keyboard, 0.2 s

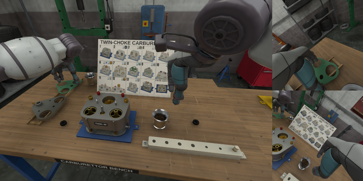R 117 240 319, 0 100 0, 2 0 100, 23, tips 21 28 153, 22 88 155, 8 54 93. L -414 392 655, -1 100 1, 95 1 -31, 98, tips 22 1 153, 30 -117 154, 6 -118 154. Camera 1284, -1 59 81, 100 1 0

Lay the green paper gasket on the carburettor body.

L> f9 x1
